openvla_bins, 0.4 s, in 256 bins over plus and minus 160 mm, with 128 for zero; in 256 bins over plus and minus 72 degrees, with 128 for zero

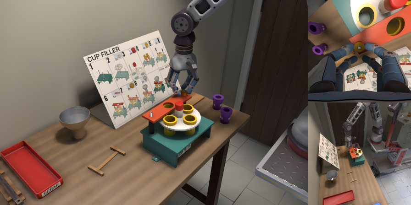R 103 -49 984, 1 84 55, -93 20 -29, 23, tips 18 -19 147, 18 19 147, -18 13 146, -18 -13 146. Base. Camera 657, -1 -84 -55

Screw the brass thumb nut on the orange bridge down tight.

137 128 129 128 178 161 6 128 148 116 128 101 109 128 103 111 128 153 111 128 128 128
